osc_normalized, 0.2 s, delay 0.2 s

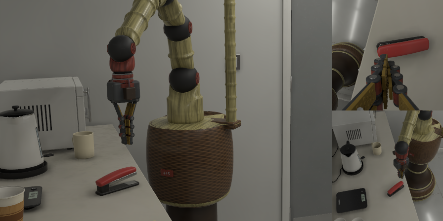R 638 134 153, 0 0 -100, 91 -41 0, 0. Camera 1755 992 477, -83 -53 -17, -53 85 -4

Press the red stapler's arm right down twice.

[0.003, 0.005, -0.015, 0.002, -0.001, 0.012, 1.00]
